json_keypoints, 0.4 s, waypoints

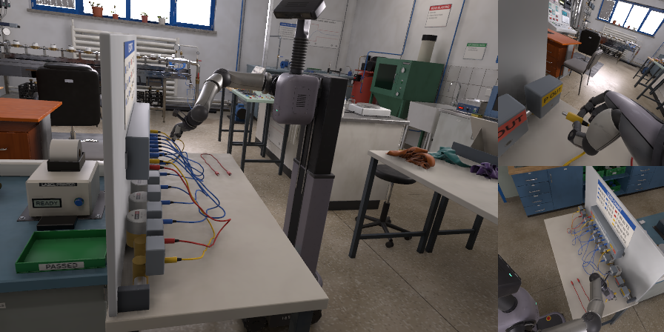R 585 -26 931, 51 4 -86, 7 -100 0, 2, tips 14 28 90, 16 47 92, 6 38 53, -8 36 47. Base. Camera 679 1472 1352, -28 -90 -32, -96 26 10
{"arm": {"points": [524.3, -31.0, 1033.8, 584.7, -15.4, 930.7, 586.3, -37.3, 930.6], "thumb": [14.3, 27.8, 90.3], "index": [15.8, 46.6, 91.6], "middle": [5.7, 38.0, 52.8], "ring": [-8.3, 36.0, 47.1]}, "base": [0.0, 0.0, 0.000]}

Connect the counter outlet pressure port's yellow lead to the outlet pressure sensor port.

{"arm": {"points": [537.7, -25.3, 1016.7, 599.9, -21.9, 913.7, 597.9, -41.8, 913.8], "thumb": [16.4, 44.5, 80.3], "index": [18.7, 30.6, 79.6], "middle": [5.7, 37.5, 53.4], "ring": [-8.3, 36.0, 47.0]}}
